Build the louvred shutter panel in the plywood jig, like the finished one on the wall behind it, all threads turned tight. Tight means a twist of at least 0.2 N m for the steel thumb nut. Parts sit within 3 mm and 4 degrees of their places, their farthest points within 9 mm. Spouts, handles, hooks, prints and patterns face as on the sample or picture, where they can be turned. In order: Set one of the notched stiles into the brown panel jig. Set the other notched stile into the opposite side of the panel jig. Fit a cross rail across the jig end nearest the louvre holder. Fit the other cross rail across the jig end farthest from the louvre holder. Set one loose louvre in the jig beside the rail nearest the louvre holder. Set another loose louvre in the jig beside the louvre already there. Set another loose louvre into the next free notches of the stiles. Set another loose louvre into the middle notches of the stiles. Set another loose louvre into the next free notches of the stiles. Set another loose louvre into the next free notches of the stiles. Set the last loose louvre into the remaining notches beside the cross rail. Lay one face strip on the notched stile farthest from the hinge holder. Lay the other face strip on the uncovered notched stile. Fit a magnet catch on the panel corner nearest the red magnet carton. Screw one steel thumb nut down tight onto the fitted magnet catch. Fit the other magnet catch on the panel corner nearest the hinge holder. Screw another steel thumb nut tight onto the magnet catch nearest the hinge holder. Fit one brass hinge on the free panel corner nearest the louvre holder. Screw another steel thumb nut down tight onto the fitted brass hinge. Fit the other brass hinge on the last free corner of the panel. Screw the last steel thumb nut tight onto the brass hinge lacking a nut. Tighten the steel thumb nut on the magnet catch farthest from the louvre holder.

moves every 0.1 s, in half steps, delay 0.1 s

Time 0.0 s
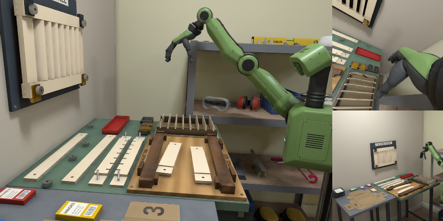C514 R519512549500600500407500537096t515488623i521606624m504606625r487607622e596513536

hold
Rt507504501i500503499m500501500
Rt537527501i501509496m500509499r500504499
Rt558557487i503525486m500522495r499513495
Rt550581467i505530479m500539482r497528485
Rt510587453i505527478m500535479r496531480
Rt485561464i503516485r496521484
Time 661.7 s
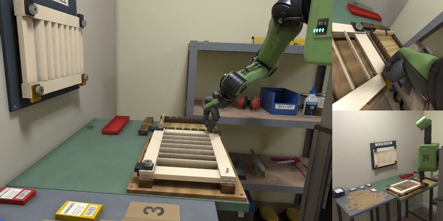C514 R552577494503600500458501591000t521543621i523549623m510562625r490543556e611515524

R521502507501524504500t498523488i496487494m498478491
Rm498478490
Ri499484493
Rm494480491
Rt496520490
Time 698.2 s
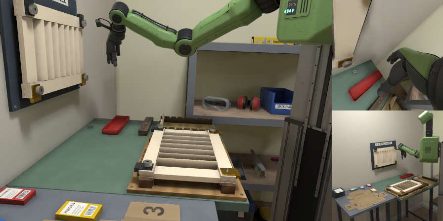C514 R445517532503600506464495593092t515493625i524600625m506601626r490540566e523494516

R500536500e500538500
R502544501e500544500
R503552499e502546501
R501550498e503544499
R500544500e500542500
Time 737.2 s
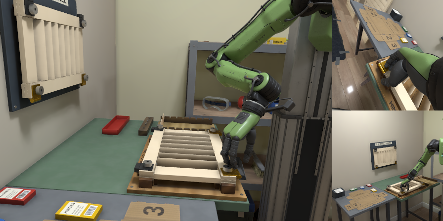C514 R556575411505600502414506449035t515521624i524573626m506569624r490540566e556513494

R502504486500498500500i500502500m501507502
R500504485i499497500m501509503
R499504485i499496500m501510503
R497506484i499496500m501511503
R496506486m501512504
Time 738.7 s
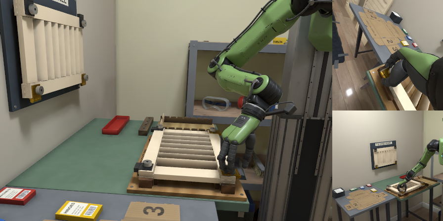C514 R552576404504600501413504450041t515520624i524573625m507579627r490540566e557517489

R490500511502504501500m499494499
R491500514502504501500
R491500514m499494498
R494500513500502500500m499493498
R494500513500504500500m499493498
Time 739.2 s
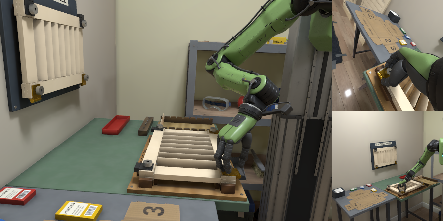C514 R550576406503600501412503452040t515520624i524573625m507577626r490540566e555514490

R496498513m500493498
R496498511m500493498
R496498511
R498498514502502501500m500495499
R498498514
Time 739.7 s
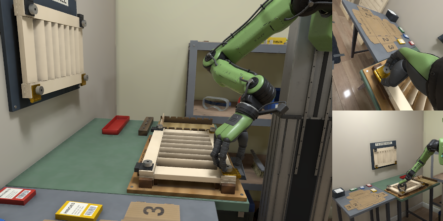C514 R549576409502600500412502453038t515520624i524575626m506572624r490540566e552511492

R500500513i499495499m500500501
R502500513i499494499m500504501
R501500515i499493499
R501500515i499492499m500503501
R502498513i499491499
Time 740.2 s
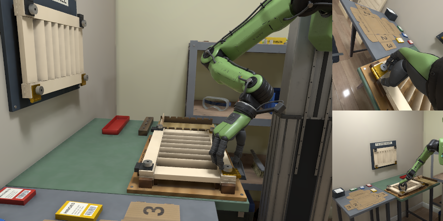C514 R548576412502600501411502454039t515520624i524578626m506572625r490540566e551509493

R507498511501500498500i499491499m500501500
R513498506i499491499
R513498504
R513498504501498498500
R515498505
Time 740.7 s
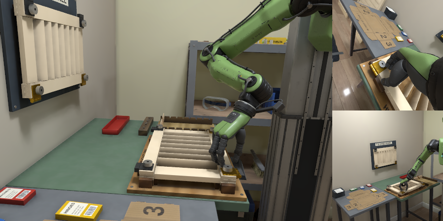C514 R549576415503600502411503454037t515520624i523572625m506573625r490540566e550507495

R516498503501498498500
R514500496501498498500i501500499
R511500493501496498500i501503500
R511500493i501506501
R511500491499496497500i501507502
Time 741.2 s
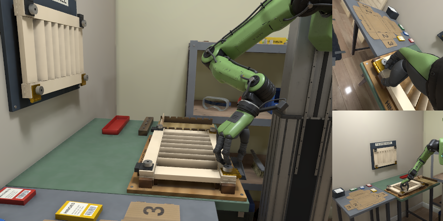C514 R552576415504600503412505453035t515520624i523567624m506573625r490540566e552508496

R511500491i501508502
R510500489i502508501
R509500486501496498500i502508501
R507500485i502508501
R504502487500496500500i502508501
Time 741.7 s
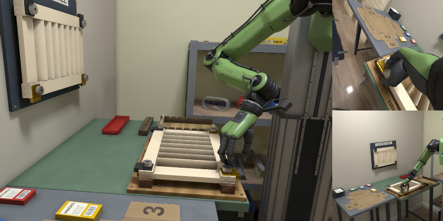C514 R555576413505600502413506451037t515521624i523571625m506573625r490540566e554511495

R504502487
R505502485
R505502485498498499500i501507500
R503502484498496499500i501506500m501504501
R503502484i500501500m501506502
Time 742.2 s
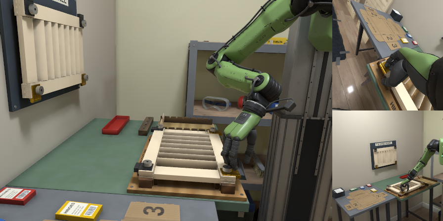C514 R556575410506600502414506449037t515521624i525577626m505569624r490540566e556514494

R503504484i499496500
R502504486500498500500i499495500m502509503
R500504485i499496500m502510504
R496506486m502511504
R494506487m501512503
